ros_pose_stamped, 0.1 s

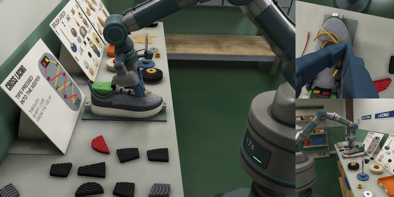R 564 -186 955, -31 5 -95, 43 90 -10, 0. Base. Camera 849 650 1502, -29 -79 -54, -94 34 2
pose: {position: {x: 0.5637, y: -0.1862, z: 0.9553}, orientation: {x: -0.223, y: -0.961, z: 0.014, w: 0.160}}
gripper: {position: 0.0002}
base: {forward: 0.0000, left: 0.0000, turn_left: 0.000}

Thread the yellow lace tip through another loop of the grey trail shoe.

pose: {position: {x: 0.5671, y: -0.1884, z: 0.9565}, orientation: {x: -0.222, y: -0.959, z: 0.010, w: 0.173}}
gripper: {position: 0.0000}
